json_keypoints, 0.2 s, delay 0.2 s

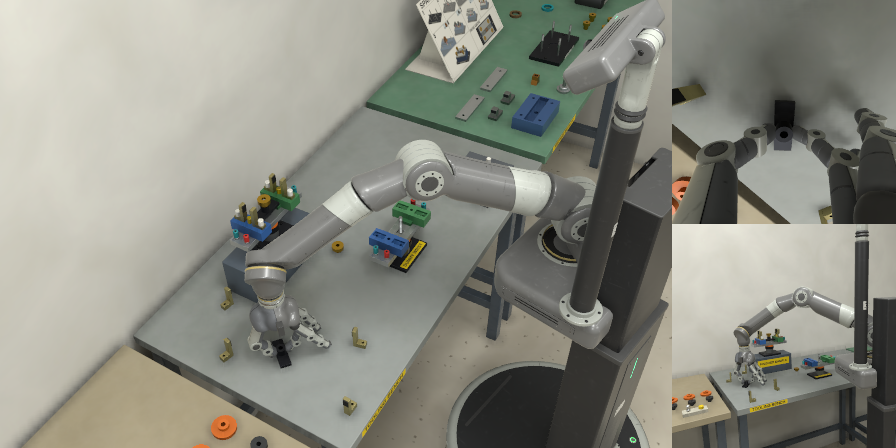R 471 566 31, 0 0 -100, -46 -89 0, 18, tips 0 -22 175, 30 100 174, 0 19 178, -30 106 172. Base. Camera -455 1213 1494, 53 -49 -69, -72 -69 -6
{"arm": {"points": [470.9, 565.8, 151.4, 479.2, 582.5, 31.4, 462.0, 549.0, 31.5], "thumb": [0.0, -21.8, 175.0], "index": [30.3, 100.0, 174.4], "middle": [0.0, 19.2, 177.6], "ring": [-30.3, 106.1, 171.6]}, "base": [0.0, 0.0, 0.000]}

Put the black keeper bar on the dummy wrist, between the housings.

{"arm": {"points": [471.2, 530.1, 184.2, 474.9, 541.0, 64.2, 467.2, 519.3, 64.2], "thumb": [0.0, -4.2, 167.7], "index": [30.3, 95.2, 175.9], "middle": [0.0, -10.8, 163.6], "ring": [-30.3, 108.5, 169.9]}}
